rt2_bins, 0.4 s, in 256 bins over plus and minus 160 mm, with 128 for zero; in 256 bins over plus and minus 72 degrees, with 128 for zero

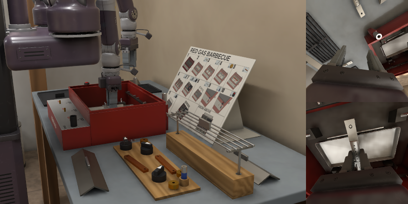R 244 151 67, -2 1 -100, 0 -100 -1, 21. L 400 380 176, -1 0 -100, -67 -74 1, 64. Base. Camera -110 -1088 439, 37 89 -27, 92 -39 -2

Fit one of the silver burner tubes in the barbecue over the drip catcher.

0 128 128 121 128 128 128 255 128 128 128 128 128 128 82 128 128 128
